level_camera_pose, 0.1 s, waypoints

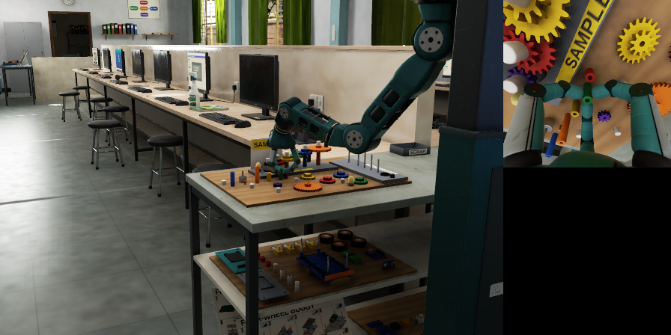R 98 438 1701, 0 100 0, 41 0 -91, 16, tips 0 -15 136, 15 8 136, -14 8 136. Base. Camera 1241, 0 24 97, 100 0 0
R525609675500600500541500409016t500500500i500500500m500500500 B500500500

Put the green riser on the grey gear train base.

R525610675500600500540500408009t500503500i496498500m504498500
